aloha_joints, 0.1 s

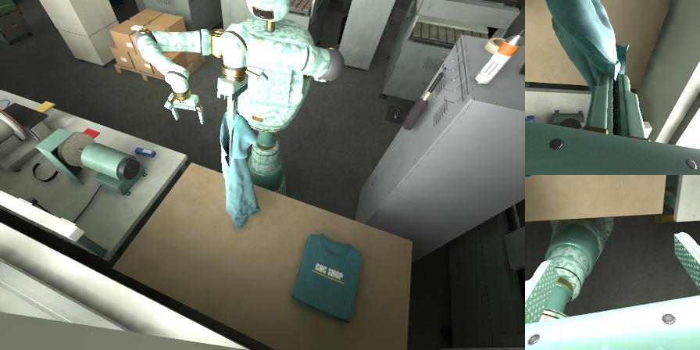R joints 104 57 -101 123 130 -105 88, 358 -240 532, 0 0 -100, 17 -98 0, 110. L joints 122 15 -92 75 146 -118 11, 485 56 755, 25 -1 -97, 97 1 25, 3. Torso joints 631. Base. Camera 1019 372 1283, -55 -21 -81, -38 92 2
[2.132, 0.263, -1.605, 1.313, 2.549, -2.065, 0.198, 0.03, 1.821, 0.996, -1.764, 2.149, 2.267, -1.832, 1.539, 1.00, 0.631, 0.000, 0.000, 0.000]

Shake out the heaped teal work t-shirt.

[2.119, 0.269, -1.601, 1.329, 2.536, -2.059, 0.203, 0.00, 1.810, 0.996, -1.772, 2.151, 2.248, -1.817, 1.533, 1.00, 0.645, 0.000, 0.000, 0.000]
